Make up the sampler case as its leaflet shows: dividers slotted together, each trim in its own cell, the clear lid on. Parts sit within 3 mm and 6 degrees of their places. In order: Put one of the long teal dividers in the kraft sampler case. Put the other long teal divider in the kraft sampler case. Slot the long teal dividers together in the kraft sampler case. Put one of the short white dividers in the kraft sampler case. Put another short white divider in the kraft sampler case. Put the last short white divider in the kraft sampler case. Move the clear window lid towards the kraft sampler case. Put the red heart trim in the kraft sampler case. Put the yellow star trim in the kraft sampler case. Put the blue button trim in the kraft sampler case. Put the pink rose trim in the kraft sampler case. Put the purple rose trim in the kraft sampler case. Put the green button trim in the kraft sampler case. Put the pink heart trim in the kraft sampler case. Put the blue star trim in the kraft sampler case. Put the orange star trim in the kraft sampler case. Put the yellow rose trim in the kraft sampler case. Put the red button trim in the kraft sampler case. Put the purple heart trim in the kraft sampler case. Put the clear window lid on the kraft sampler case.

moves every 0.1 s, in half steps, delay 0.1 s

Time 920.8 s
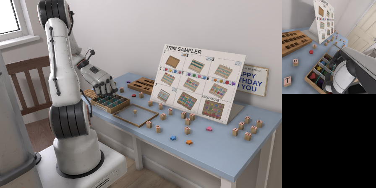C526 R445648551511599509581497441015t525540655i525592657m509561599r486558586l469556578e426533474

R533492481496502503500i500500499m499501506r500500505
R553500467495502504500r500500503l501500502
R568498456495504504500m500500502r500500503l501501504
R584496447495504506500r500500503l501500502
R597496440493504505500r500500502l500500502
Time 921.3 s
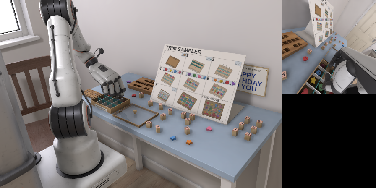C526 R463647540505600504580498439015t524541655i525592656m509562605r486558593l470556583e432529468

R600498435494504503500l500499502
R600498433495504504500
R601498431496504503500
R600498433496504500500
R600498433496504500500
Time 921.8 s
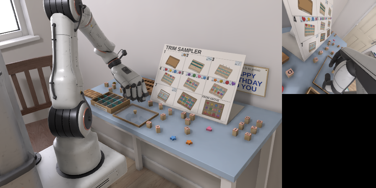C526 R487647524501600501578499437015t524541655i525592656m509562605r486557594l469555584e441525457

R599498432498504499500
R598500429498504499500
R600498430
R600498430497504496500
R597498431
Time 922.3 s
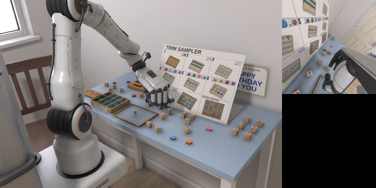C526 R515647505499600500576500435015t524541655i525592656m509562605r486557594l469555585e446523449

R595500430
R596500428497502496500
R596498428498502495500
R596498428498502495500
R596500428498502495500
